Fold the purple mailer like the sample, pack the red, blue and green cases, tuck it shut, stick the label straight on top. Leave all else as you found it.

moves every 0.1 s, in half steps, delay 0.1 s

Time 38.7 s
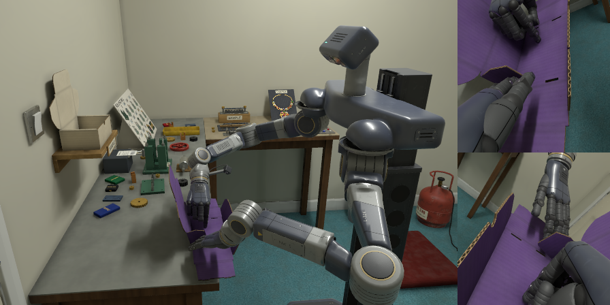C521 R484665506502597475507474404000t521544580i517548624m506544575r490540566l477539560e525619604 L502665459500600499568499427029t556396574i528357597m503348603r482355597l460377585e575620388

L508508569491478509500i499500500m501500501e454514518
L491514555489484511500m502500501e446516523
L485516531489492509500m502499499
L498504496498500502500m501498498
L516492463507506495500m501498497
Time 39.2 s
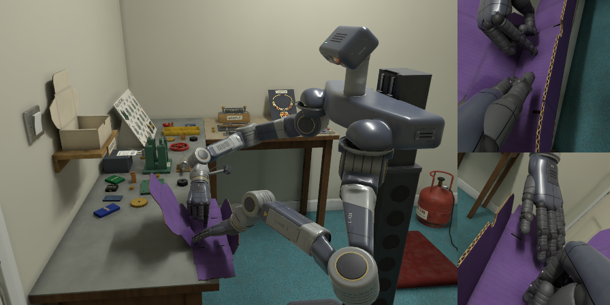C521 R484665506502597474507474404000t521544580i517548625m506544575r490540566l477539560e525619604 L501667470494599492576499435029t556396574i527357597m505347603r482355597l460377585e567623392

L528482434511510489500m500498498
L534482421513516489500
L535490409509522493500m499500500
L537498407504526496500m499501501
L553504431504530500500
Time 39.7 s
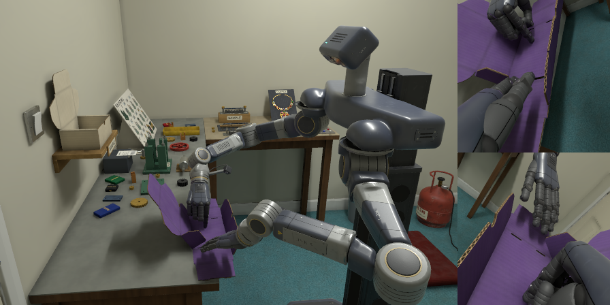C521 R484665506502597474507474404000t521544580i517548625m506544575r490540566l477539560e525619604 L511664449500600500564500423029t556396574i527357597m505346601r482355597l460377585e590615385

L572510459508532505500
L586516482510532505500e596516521
L586518500510532505500e582514526
L551518533508530505500e527516515
L507516557504528502500
